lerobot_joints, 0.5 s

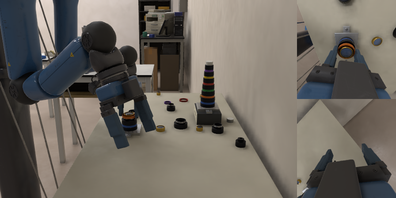R joints 30 -8 132 0 -100 0, 395 -399 207, 36 -21 -91, -50 -87 0, 94. L joints -28 -15 118 0 -103 107, 311 94 76, 0 0 -100, 98 -19 0, 54. Torso joints 760. Base. Camera 468 -1015 480, -7 95 -30, 100 7 -1
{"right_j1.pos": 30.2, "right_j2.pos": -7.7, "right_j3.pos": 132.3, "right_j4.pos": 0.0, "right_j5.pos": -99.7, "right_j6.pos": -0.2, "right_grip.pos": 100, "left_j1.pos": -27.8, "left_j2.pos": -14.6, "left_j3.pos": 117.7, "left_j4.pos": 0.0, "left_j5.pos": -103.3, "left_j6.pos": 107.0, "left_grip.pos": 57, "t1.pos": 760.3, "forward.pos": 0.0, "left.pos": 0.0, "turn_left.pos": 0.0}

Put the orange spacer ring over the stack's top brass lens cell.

{"right_j1.pos": 30.2, "right_j2.pos": -7.7, "right_j3.pos": 132.3, "right_j4.pos": 0.1, "right_j5.pos": -99.7, "right_j6.pos": -0.2, "right_grip.pos": 100, "left_j1.pos": -27.7, "left_j2.pos": -14.8, "left_j3.pos": 116.0, "left_j4.pos": 0.1, "left_j5.pos": -101.2, "left_j6.pos": 106.9, "left_grip.pos": 68, "t1.pos": 760.3, "forward.pos": 0.1, "left.pos": -0.1, "turn_left.pos": 0.0}
